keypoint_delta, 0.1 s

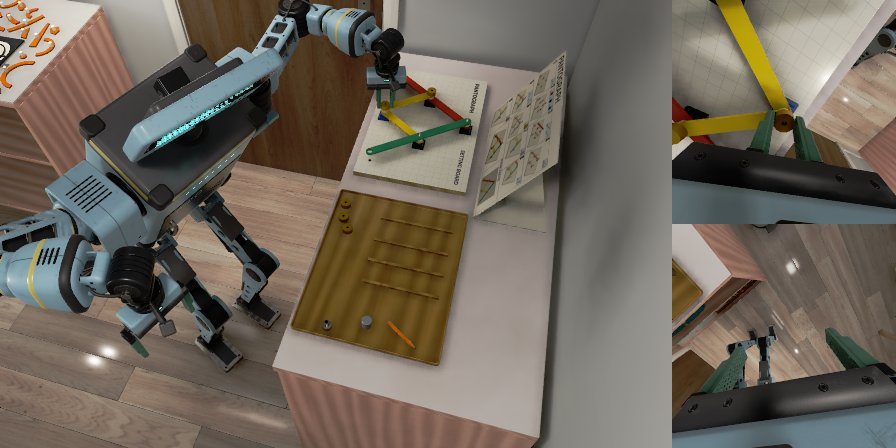R -374 1003 494, 0 100 0, -62 0 -78, 110. L 103 1165 1308, 0 100 0, -100 0 0, 27. Base. Camera 1239, -3 80 59, 100 4 0

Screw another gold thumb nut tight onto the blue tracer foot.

R500500500 L500500499510500519492500481 B500500500
